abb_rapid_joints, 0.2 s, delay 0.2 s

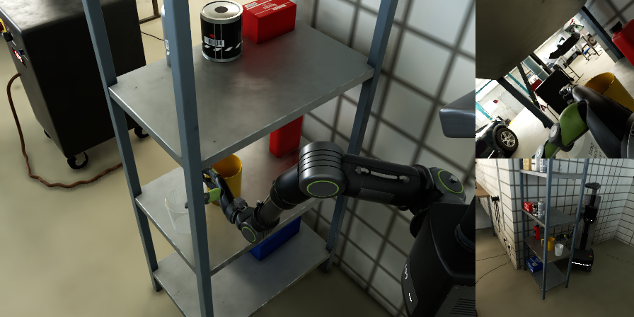R joints 113 -6 -11 95 41 68 87, 617 -300 189, 100 -1 -1, -1 -100 0, 83, tips 16 -18 107, 25 115 100, 7 117 105, -11 114 104, -32 110 80. Torso joints 586. Camera 404 514 1096, 8 -71 -70, -99 -11 0
MoveAbsJ [113.0,-6.2,-10.7,94.9,41.3,67.5,87.0], vmax, fine, tool0;
g_MoveTo 83.5;
Set_thumb [15.8,-18.0,107.1];
Set_index [24.6,114.8,99.8];
Set_middle [6.6,117.3,104.8];
Set_ring [-11.0,113.9,103.9];
Set_little [-32.5,110.4,80.5];
Set_torso [586.2];

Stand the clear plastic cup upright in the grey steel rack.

MoveAbsJ [130.3,-9.3,-9.5,109.1,41.6,64.8,85.9], vmax, fine, tool0;
Set_thumb [15.7,-17.9,107.1];
Set_index [24.7,114.8,99.8];
Set_middle [6.5,117.7,104.5];
Set_ring [-11.0,118.0,100.2];
Set_little [-31.9,109.6,81.2];
